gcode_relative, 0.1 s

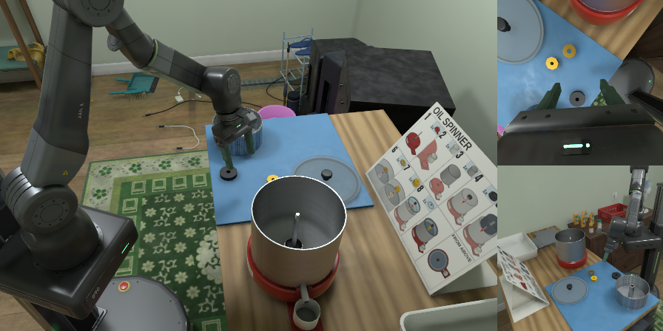R 387 366 976, 22 -11 -97, -42 -91 1, 76. Base. Camera 649 -356 1688, -22 68 -70, 95 31 -1

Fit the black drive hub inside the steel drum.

G91 G1 X-15.1 Y11.2 Z-17.7 A-0.6 B-1.9 C4.6 S76.0
